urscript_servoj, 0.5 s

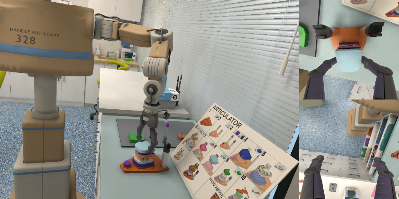R joints 143 28 -98 117 -84 49 89, 285 -197 424, 0 0 -100, 0 100 0, 126, tips 0 -74 146, 0 74 147. L joints 91 42 -117 78 -64 6 -42, 429 386 87, 1 -1 -100, 98 21 0, 56, tips 0 36 146, 0 -36 146. Torso joints 674. Base. Camera 1106 102 509, -88 36 -30, 33 93 15
servoj([2.4897, 0.4899, -1.7127, 2.0480, -1.4639, 0.8513, 1.5470]) # right
rq_move(0) # right
set_thumb([0.000, -0.074, 0.146]) # right
set_index([0.000, 0.074, 0.147]) # right
servoj([1.5859, 0.7389, -2.0413, 1.3531, -1.1093, 0.1065, -0.7250]) # left
rq_move(142) # left
set_thumb([0.000, 0.036, 0.146]) # left
set_index([0.000, -0.036, 0.146]) # left
set_torso([0.674])
set_base([0.000, 0.000, 0.0000])

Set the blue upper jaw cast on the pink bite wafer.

servoj([1.5835, 0.7399, -2.0408, 1.3544, -1.1078, 0.1038, -0.7246]) # left
rq_move(128) # left
set_thumb([0.000, 0.041, 0.146]) # left
set_index([0.000, -0.041, 0.146]) # left
set_base([0.000, 0.000, -0.0001])
